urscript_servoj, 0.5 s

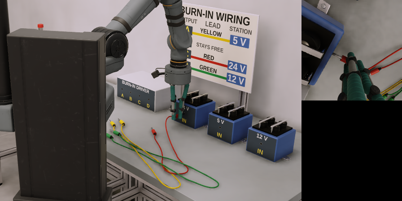R joints 23 17 44 117 -7 22 11, 457 -273 57, -1 0 -100, -82 -57 1, 17. Torso joints 854. Base. Camera -1165 -373 714, 93 12 -35, 13 -99 3
servoj([0.3931, 0.3029, 0.7739, 2.0450, -0.1148, 0.3837, 0.1917])
rq_move(220)
set_torso([0.854])
set_base([0.000, 0.000, 0.0000])

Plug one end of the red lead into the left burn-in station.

servoj([0.4209, 0.2683, 0.8337, 1.8858, -0.1300, 0.4952, 0.1574])
rq_move(254)
set_base([0.000, 0.000, 0.0001])
